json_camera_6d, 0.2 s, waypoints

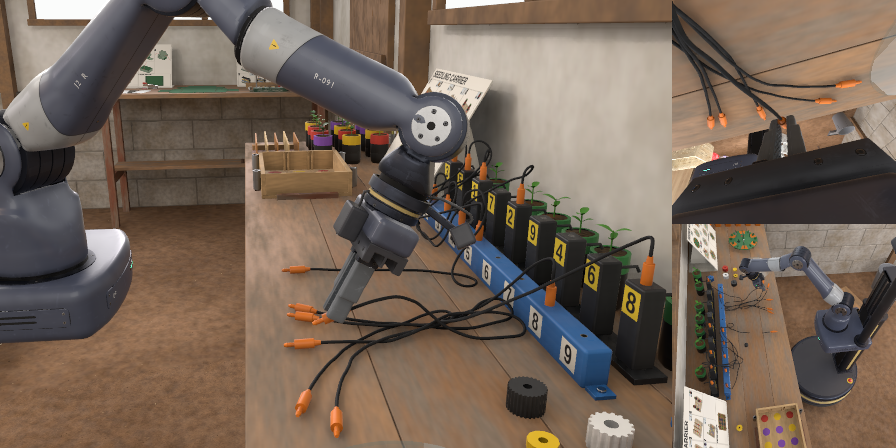R 2 93 711, -46 87 18, 18 29 -94, 11. Base. Camera 373, 0 -96 -30
{"arm": {"position": [0.002, 0.093, 0.711], "rotation": [0.868, 0.402, 0.293, 0.181, 0.294, -0.939], "gripper": 0.011}, "base": [0.000, 0.000, 0.000]}

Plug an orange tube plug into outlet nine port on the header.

{"arm": {"position": [0.034, 0.086, 0.705], "rotation": [0.934, 0.252, 0.252, 0.173, 0.296, -0.939], "gripper": 0.000}, "base": [0.000, 0.000, 0.000]}
